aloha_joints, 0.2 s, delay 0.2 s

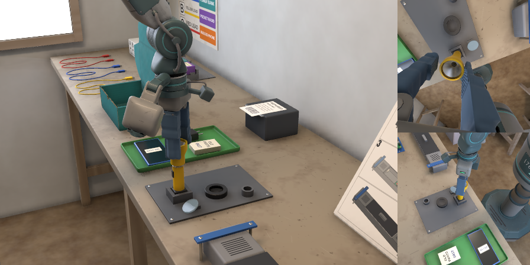R joints 5 38 109 0 34 -143, 550 -45 130, -1 0 -100, -67 -74 0, 52. Torso joints 247. Camera 209 -918 590, 38 83 -41, 90 -43 -2
[0.086, 0.658, 1.895, 0.000, 0.591, -2.489, 0.58, 0.247]

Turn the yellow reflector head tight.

[0.085, 0.657, 1.894, 0.000, 0.595, -2.488, 0.44, 0.247]
